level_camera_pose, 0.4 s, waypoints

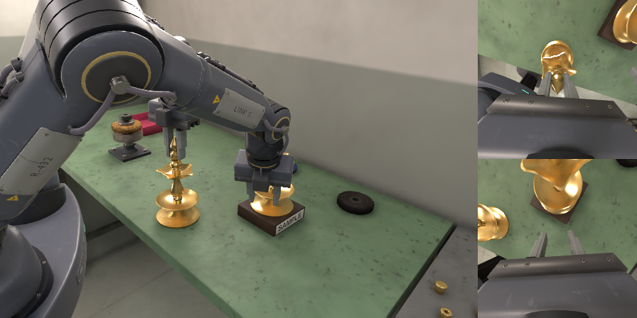R 68 387 627, 8 93 37, 98 0 -22, 41. L -137 330 725, 0 100 0, 87 0 -48, 23. Base. Camera 510, 2 43 90, 100 -4 0
R517597407508593537598500478041 L466583431500600500587500452023 B500500500

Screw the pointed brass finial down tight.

L466585431500600500521500402000
